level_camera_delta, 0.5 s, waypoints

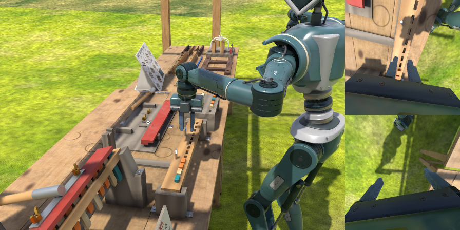R 623 437 1658, 1 100 0, -99 1 -13, 110. L 37 520 995, -1 100 -1, 97 1 -23, 26. Base. Camera 703, -1 43 90, 100 3 0

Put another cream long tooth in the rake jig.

R500500500 L538515704502499499500 B500500500
